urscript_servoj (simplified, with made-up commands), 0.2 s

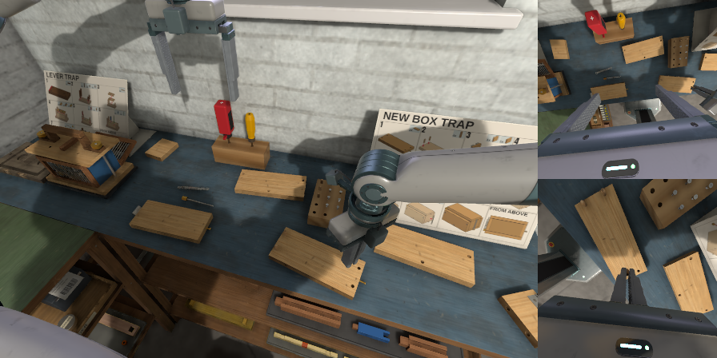R joints 111 47 -124 132 88 -67 37, 456 -233 79, 0 0 -100, 70 -71 0, 6. L joints 119 28 -94 90 -64 100 -117, 592 131 377, 0 0 -100, 0 -100 0, 128. Torso joints 711. Base. Camera 123 -168 636, 67 23 -70, 29 -96 -4
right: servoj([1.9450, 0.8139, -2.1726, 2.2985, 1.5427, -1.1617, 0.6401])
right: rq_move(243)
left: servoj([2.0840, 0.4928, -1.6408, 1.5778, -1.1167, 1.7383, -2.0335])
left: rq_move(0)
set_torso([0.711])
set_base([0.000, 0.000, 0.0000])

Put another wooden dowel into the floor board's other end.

right: servoj([1.8986, 0.8801, -2.1722, 2.3710, 1.4672, -1.1868, 0.6736])
right: rq_move(255)
left: servoj([2.0830, 0.4929, -1.6414, 1.5780, -1.1179, 1.7379, -2.0338])
set_base([0.000, 0.000, 0.0001])
